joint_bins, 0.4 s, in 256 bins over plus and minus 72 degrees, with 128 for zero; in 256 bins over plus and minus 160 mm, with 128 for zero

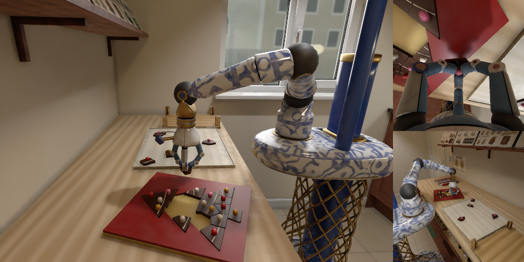R joints -67 64 -70 96 64 70 79, 510 199 64, -1 0 -100, -15 -99 0, 9, tips 0 -12 132, 12 6 132, -11 6 131. Torso joints 581. Base. Camera 525 908 435, -6 -95 -32, -100 6 2

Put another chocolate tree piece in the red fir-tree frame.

130 138 132 91 127 139 153 0 128 128 128 128 128 128 128 128 128 128 128 128 128
